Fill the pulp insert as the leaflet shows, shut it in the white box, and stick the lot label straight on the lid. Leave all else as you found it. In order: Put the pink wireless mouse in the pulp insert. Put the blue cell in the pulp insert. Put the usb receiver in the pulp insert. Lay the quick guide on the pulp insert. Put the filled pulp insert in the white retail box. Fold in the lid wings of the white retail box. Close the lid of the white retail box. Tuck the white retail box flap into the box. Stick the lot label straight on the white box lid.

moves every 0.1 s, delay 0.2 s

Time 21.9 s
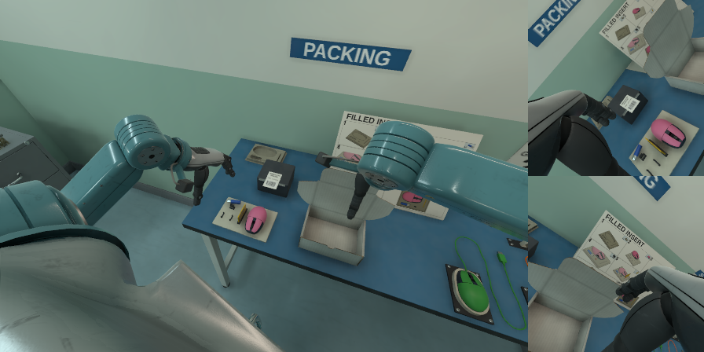C546 R550598330500600500560500580096t515488623i521606624m504606625e590549260 L467608346500600500440500420096t515512623i521394624m504394625e398593293 E536547

hold
R504500497 L499499499500505500500
R512500491 L498499499500512500500
R520500485 L496499498500520500500
R526500481 L495498497500526500500
R529500479 L495497497500529500500
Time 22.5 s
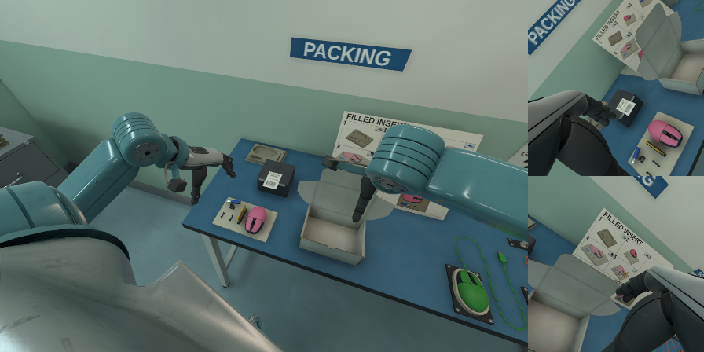C546 R554598328500600500560500580096t515488623i521606624m504606625e592549259 L466608346500600500431500428096t515512623i521394624m504394625e397592292 E536547

R531500478 L495497497500529500500
R531500478 L494498497500529500500
R530500478 L494498496500529500500
R525500482 L495497497500530500500
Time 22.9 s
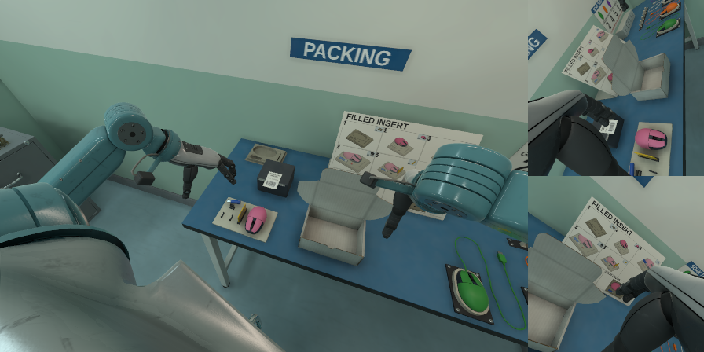C546 R566598318500600500560500580096t515488623i521606624m504606625e603548248 L464606344500600500407500463096t515512623i521394624m504394625e393587293 E536547

R519500486 L495497497500530500500e500490517
R512500492 L494498497500529500500
L495498497500529500500
L495498497500526501500
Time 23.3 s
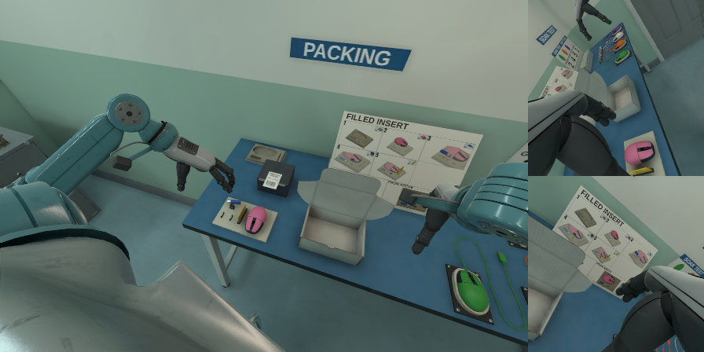C546 R576598311500600500560500580096t515488623i521606624m504606625e611548237 L462605343500600500400500506096t515512623i521394624m504394625e391582299 E536547

L496498498500520501500
L498499499500512500500
L499500499500505500500
hold
